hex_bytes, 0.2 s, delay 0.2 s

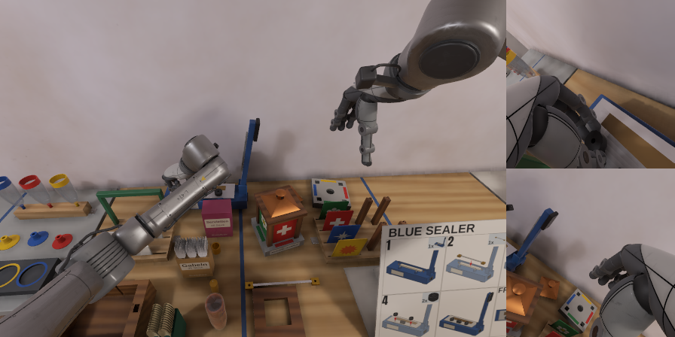R 191 258 389, 0 100 0, -10 0 100, 104, tips 9 -10 133, 25 112 135, 7 113 135, -11 113 131. L -241 584 566, 0 100 0, 95 0 -32, 23, tips 15 -31 134, 25 -71 135, 6 -69 135, -11 -44 62. Base. Head -6 40. Camera 668, 0 65 76, 100 0 0

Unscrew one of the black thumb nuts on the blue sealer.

8008008008008008000008008008008008008008008008008008008008008008007FF800890B968008008008018118018007EF801800800800800800800800800
